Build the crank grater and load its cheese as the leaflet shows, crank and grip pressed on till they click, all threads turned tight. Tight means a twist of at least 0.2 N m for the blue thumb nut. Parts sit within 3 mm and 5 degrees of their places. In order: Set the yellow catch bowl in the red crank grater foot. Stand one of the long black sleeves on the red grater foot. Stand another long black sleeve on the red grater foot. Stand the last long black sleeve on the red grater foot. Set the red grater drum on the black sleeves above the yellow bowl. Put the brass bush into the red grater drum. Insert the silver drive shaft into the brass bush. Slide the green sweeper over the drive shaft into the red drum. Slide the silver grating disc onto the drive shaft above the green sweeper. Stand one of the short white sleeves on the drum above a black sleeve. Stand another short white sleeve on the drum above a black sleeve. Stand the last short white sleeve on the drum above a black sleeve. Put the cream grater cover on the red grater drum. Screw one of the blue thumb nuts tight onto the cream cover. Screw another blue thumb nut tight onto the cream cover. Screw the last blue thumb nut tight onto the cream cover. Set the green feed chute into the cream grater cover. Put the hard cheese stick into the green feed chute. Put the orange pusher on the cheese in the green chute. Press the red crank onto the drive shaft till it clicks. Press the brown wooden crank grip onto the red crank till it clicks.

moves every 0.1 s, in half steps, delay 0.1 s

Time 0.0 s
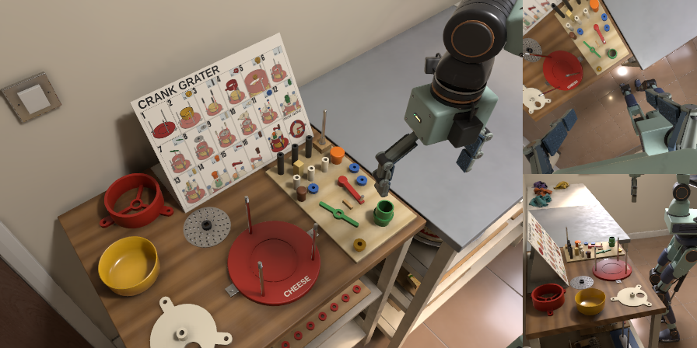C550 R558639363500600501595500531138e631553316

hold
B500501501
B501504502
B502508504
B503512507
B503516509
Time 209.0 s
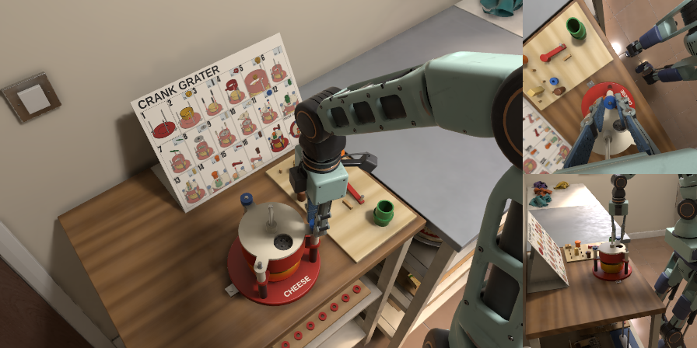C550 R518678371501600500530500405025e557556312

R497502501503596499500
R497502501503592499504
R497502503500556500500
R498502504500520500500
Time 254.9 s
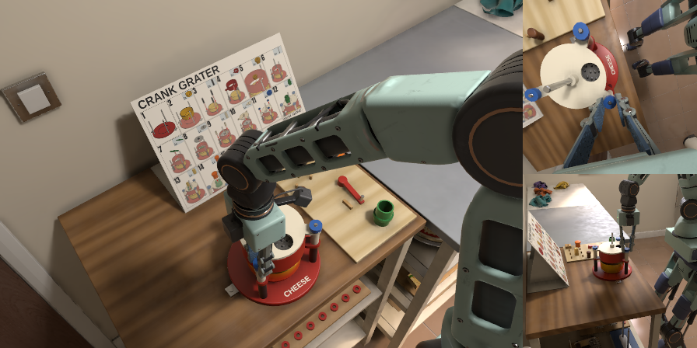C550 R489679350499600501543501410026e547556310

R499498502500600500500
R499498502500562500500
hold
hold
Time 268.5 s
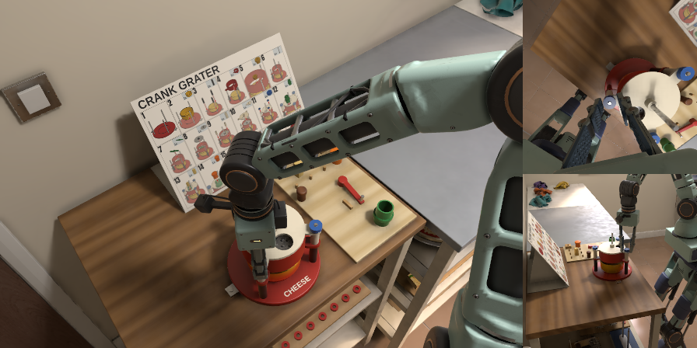C550 R489679350499600501493499600033e559561325

R500502500501392498500e532536557
R500502500501392498500
R500500500498392499500
R500500500498392499500
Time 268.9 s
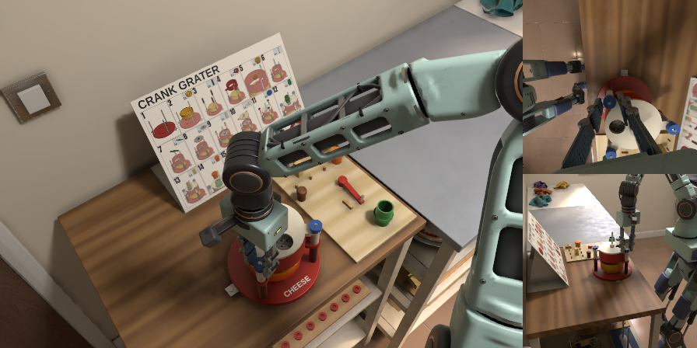C550 R489679350499600501417499555033e566568337

R500502500500396500500
R500502500500396500500
R501500498500406500485
R500500500500480500500e503512512
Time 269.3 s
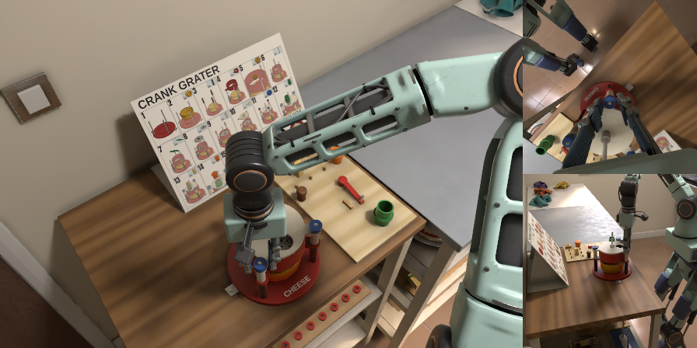C550 R489679350499600501402499481033e572578348

R500500500500562500500
R500500500500600500500
R500500500500608500500
R500500500500608500500e471454446
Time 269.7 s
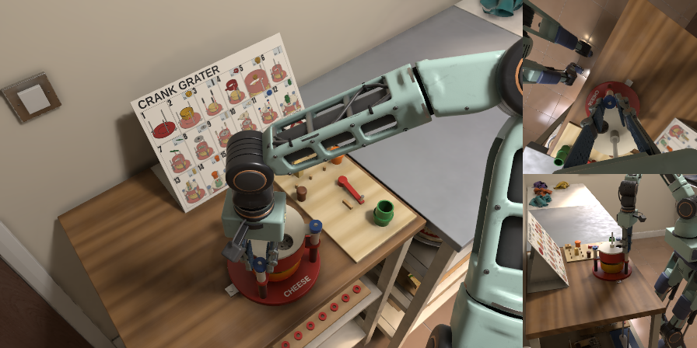C550 R489679350499600501401499513026e571575345

R500500500500608500500
R500500500501608498500
R500500500501608498500e466466448
R500498500500608500500
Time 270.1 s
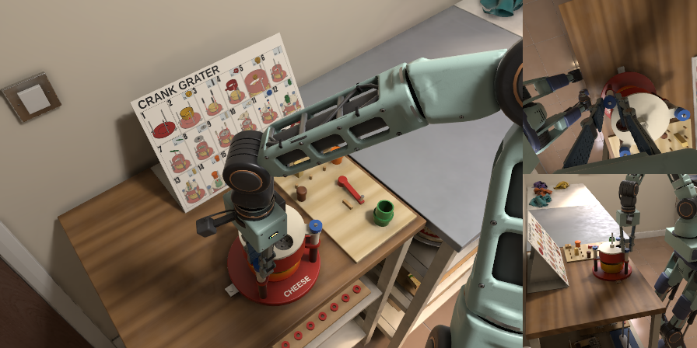C550 R489680350499600501450499586026e564565333

R499498502500606500500
R499498502500608500500
R499498502500608500500
R499498502500608500500e475488467
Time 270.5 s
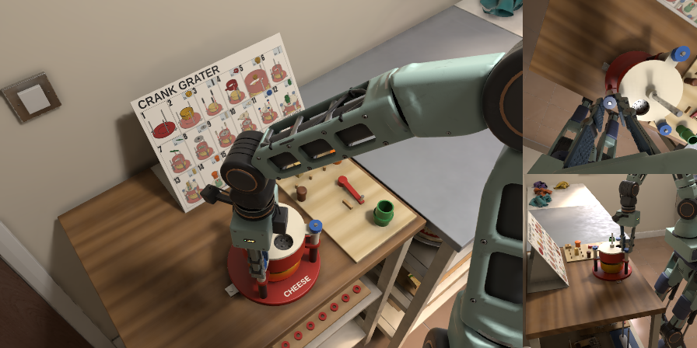C550 R489680350499600501518500598026e557559323

R499498502500608500500
R499498502500606500500
R499498502500604500500
R499498502500606500500
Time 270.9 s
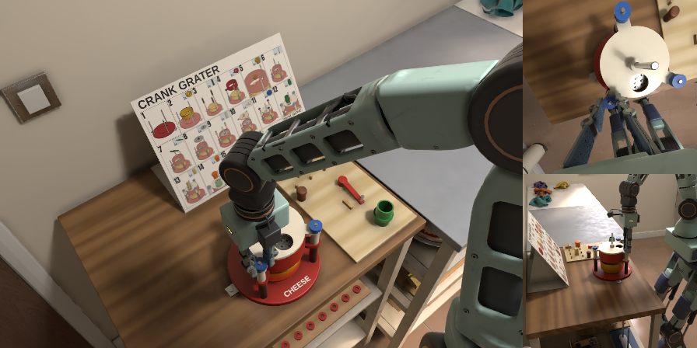C550 R489680350499600501588501547026e552557316

R499498502500608500500
R499498502500608500500e491498490
R499498502500606500500
R499498502500608500500
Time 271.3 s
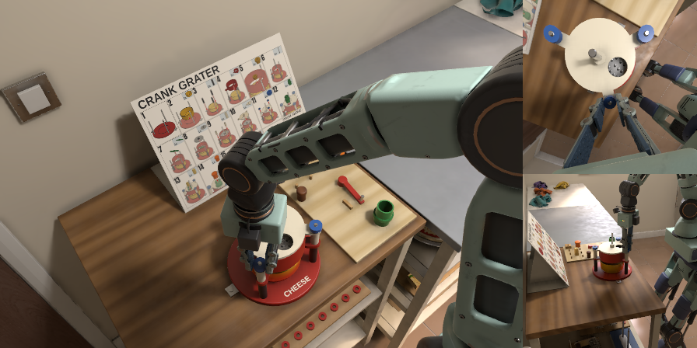C550 R489680350499600501595501469026e549556312

R499498502500608500500
R499498502500608500500
R499498502500606500500
R499498502500606500500
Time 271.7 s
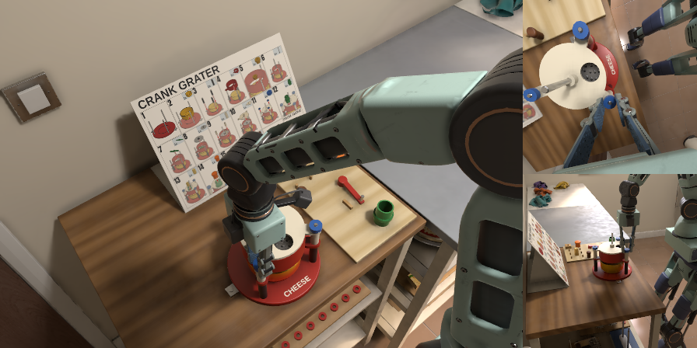C550 R489680350499600501543501410026e547556310

R499498502500600500500
R499498502500562500500
hold
hold
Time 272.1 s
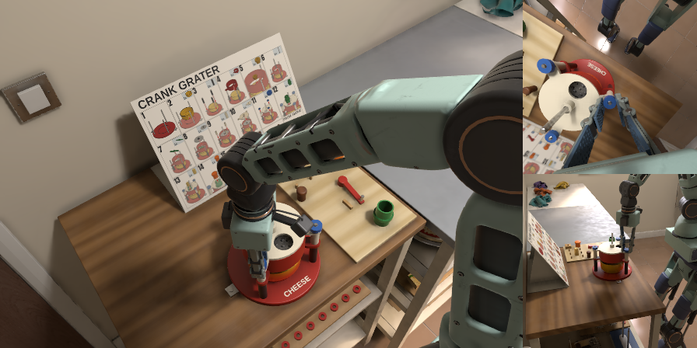C550 R489680350499600501487501401026e545555308

hold
R499498502500454500510e508500506
R499498502500408500507
R499498502500392500500
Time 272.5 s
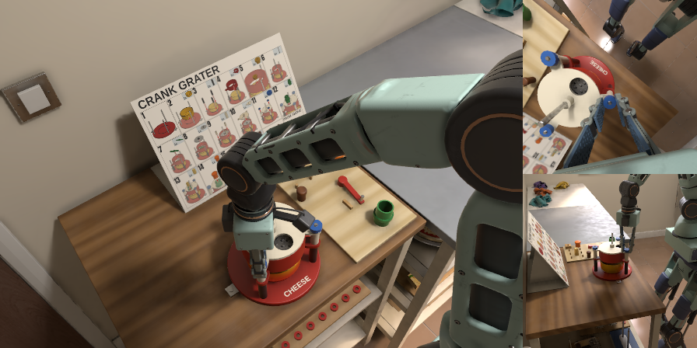C550 R489680350499600501508501400026e546556309

R499498502500386500500
R499498502500388500500
R499498502500386500500e514502513
R502498501500390500500
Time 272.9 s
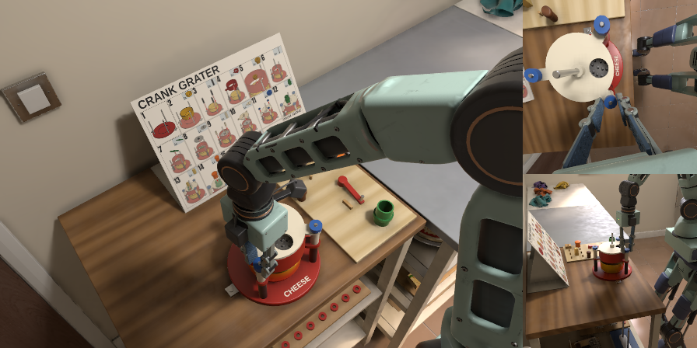C550 R489680350499600501578501438033e547556310

R503500499500390500500
R501502498501390498500
R501502498501392498500e515504522
R500500500500390500500
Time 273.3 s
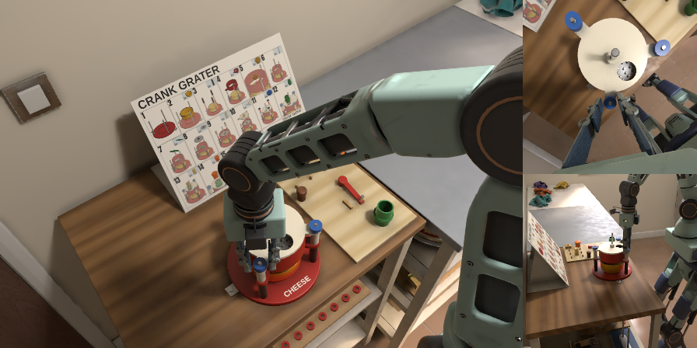C550 R489680350499600501600501505033e550556313

R502500501500392500500
R500500500500392500500
R498500499500390500500e522512534
R500500500501390498500
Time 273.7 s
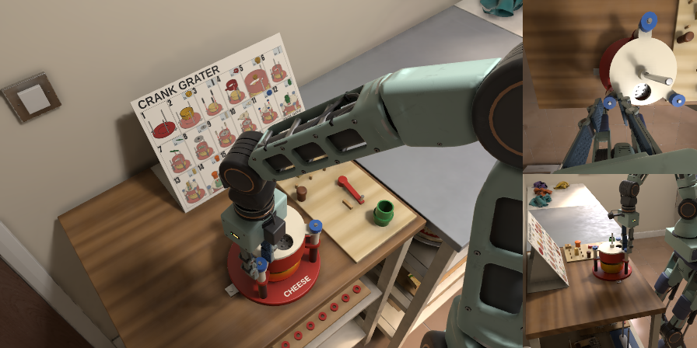C550 R489679350499600501556500583033e553557317

R500502500501392498500
R500502500500390500500e530522546
R500500500500390500500
R502500501500392500500
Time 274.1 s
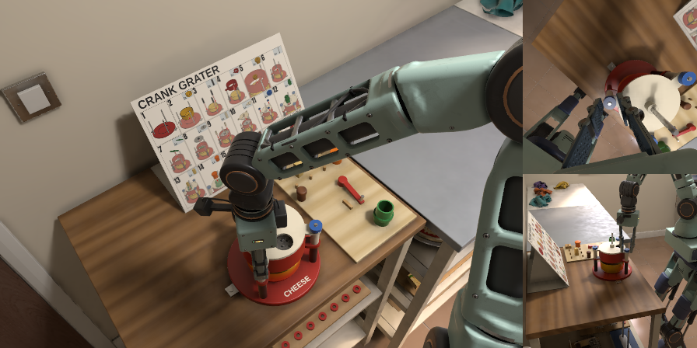C550 R489680350499600501487499599033e559561326

R501500498501390498500e534536556
R500500500501392498500
R500500500500406500485
R500500500500478500500
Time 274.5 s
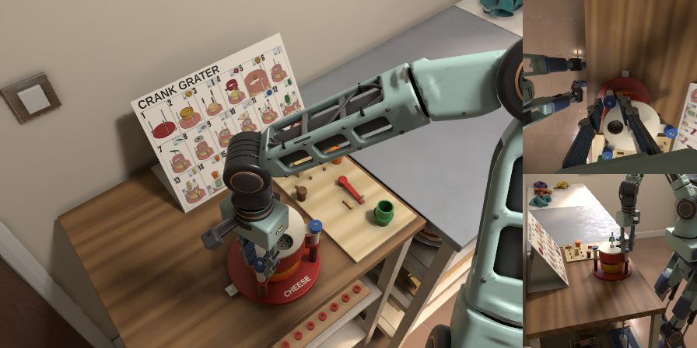C550 R489679350499600501414498551032e567568337

R500502500500556500500
R498500499500594500500
R498500499500600500500
R498500499500602500500e470472454
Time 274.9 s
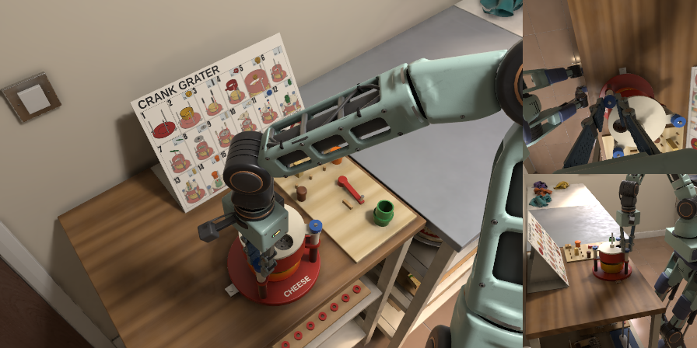C550 R490680350499600501439498579024e565566334

R498500499500600500500
R497500501500598500500
R497500501499598502500
R497500501499600502500
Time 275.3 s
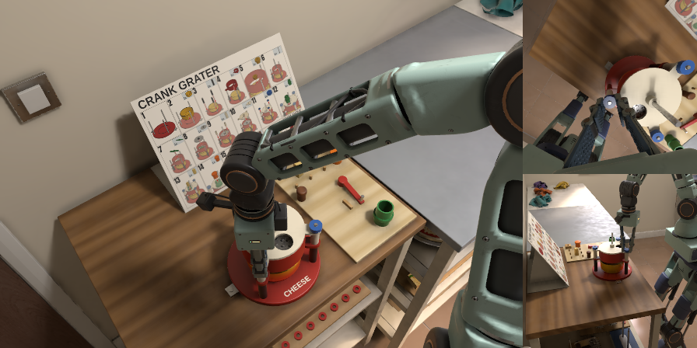C550 R490680350499600501509499600024e558560324

R497500501500600500500
R497500501500598500500e482492477
R497500503499598502500
R498500504499598502500
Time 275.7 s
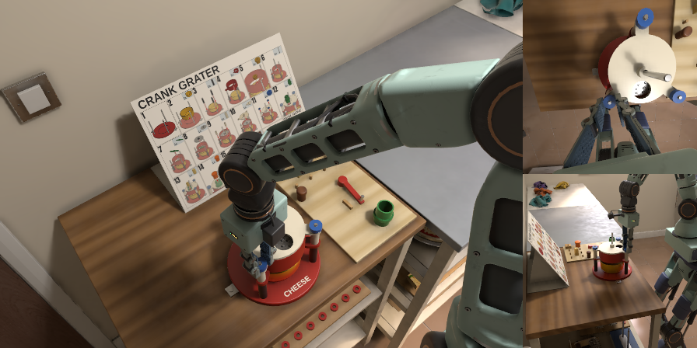C550 R490680349500600501574500567024e553558317

R498500504499598502500
R498500504502582501500
R498500504502564501500
R498500504501558503500
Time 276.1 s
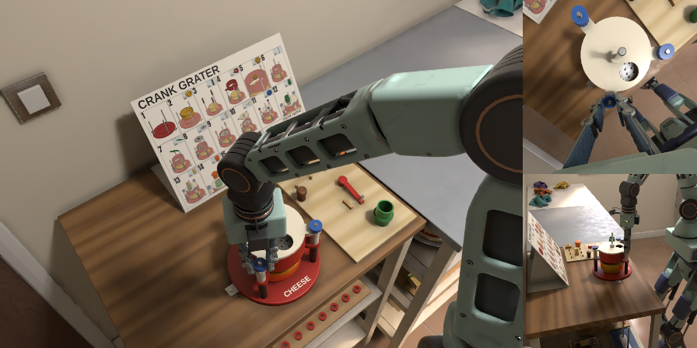C550 R489680349500600501600500508024e550557313

R498500504502554501500
R498500504502554501500
R500500504502556501500e501498498
R500500504502556501500
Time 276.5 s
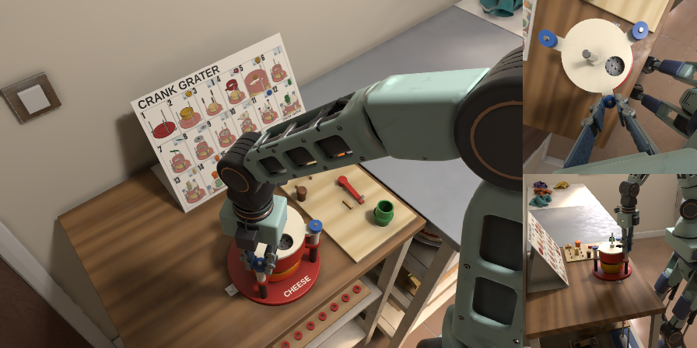C550 R489680349500600501594501466024e548556312

R500500504502556501500
R500500504502556501500
R501500503502556501500
R501500503502556501500
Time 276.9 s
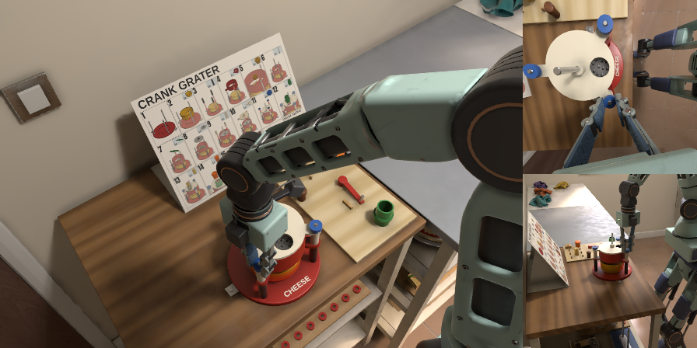C550 R489680349500600501572501430024e547556311

R501498503502556501500
R501500503502556501500
R500500500500490500500
hold
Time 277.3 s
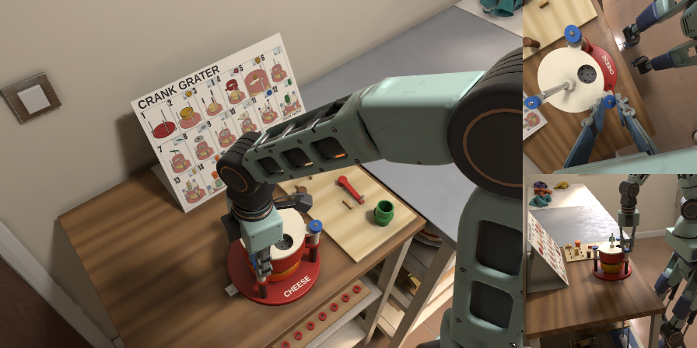C550 R489680350500600501543501410024e546556310

hold
hold
hold
R500500500500508500500
R500500500500518500500
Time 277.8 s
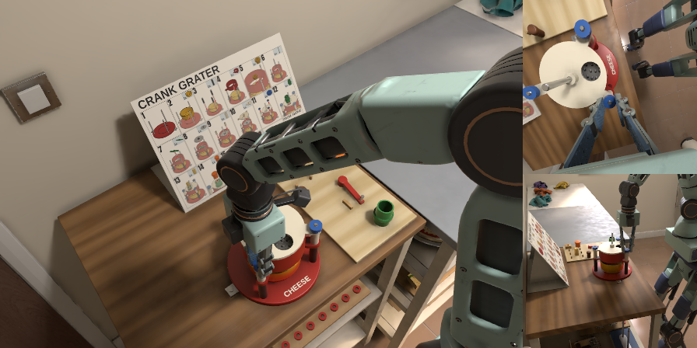C550 R489680349500600501554501416024e547556310

R500500500500524500500
R500500500500524500500
R500500500500516500500
hold
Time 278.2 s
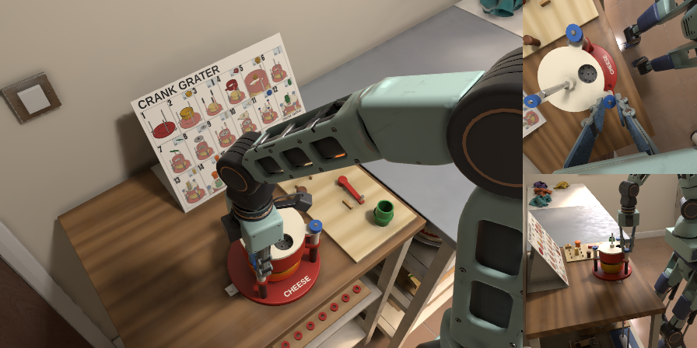C550 R489680350500600501543501410024e546556310

hold
R500500500500504500512
hold
hold
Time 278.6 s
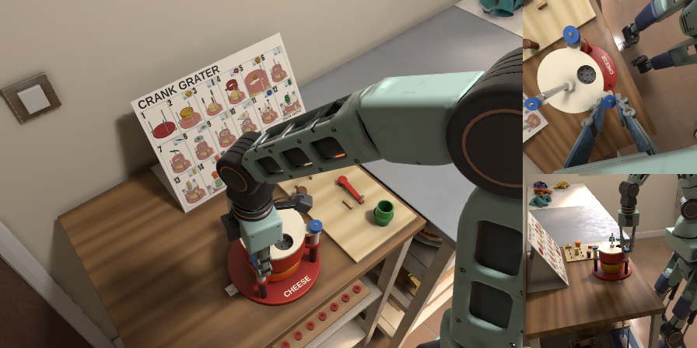C550 R489680350500600501540501408026e546556310

R500500500500500500500
R500500500500494500500
R500500500500462500500
R500500500500428500500
